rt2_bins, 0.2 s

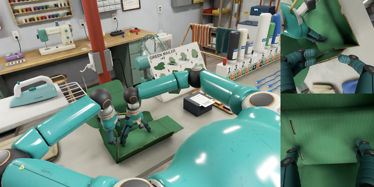R 530 -47 16, 3 0 -100, 9 100 1, 126, tips 0 -76 145, 12 75 146, -12 75 146. L 490 73 133, 27 -23 -93, -73 59 -36, 47, tips 0 33 129, 12 -31 131, -12 -32 131. Base. Camera -115 323 674, 73 -47 -49, -59 -80 -9

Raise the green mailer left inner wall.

0 128 128 128 128 128 128 15 128 128 128 128 128 128 128 128 128 127 117 127 128 129 128 163 128 128 129 128 129 127 128 129 128 128 128 128
